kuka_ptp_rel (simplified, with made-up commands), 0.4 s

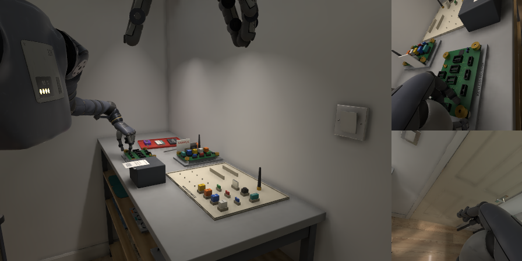R joints 118 73 -77 132 91 -95 58, 400 -270 454, 0 0 -100, 100 0 0, 96, tips 15 -12 123, 21 106 124, 4 106 125, -13 107 122, -28 104 102. L joints -40 48 62 53 95 -87 -100, 126 708 44, 0 -1 -100, -88 48 0, 16, tips 15 -25 124, 16 -68 126, 6 -44 68, -10 -40 61, -22 -40 55. Torso joints 820. Base. Camera 390 -574 414, 6 97 -21, 100 -6 0

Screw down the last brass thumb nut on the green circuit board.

R: PTP_REL {A1 0.03, A2 0.16, A3 0.05, A4 0.06, A5 0.07, A6 0.00, A7 -0.07}
L: PTP_REL {A1 -2.70, A2 -5.31, A3 4.57, A4 9.03, A5 -1.74, A6 6.39, A7 14.11}
L: GRIP(14.4)
L: SET_middle({middle_x 0.0, middle_y -0.2, middle_z 2.6})
L: SET_ring({ring_x 0.0, ring_y 0.4, ring_z 2.8})
L: SET_little({little_x 1.2, little_y -0.1, little_z 4.7})
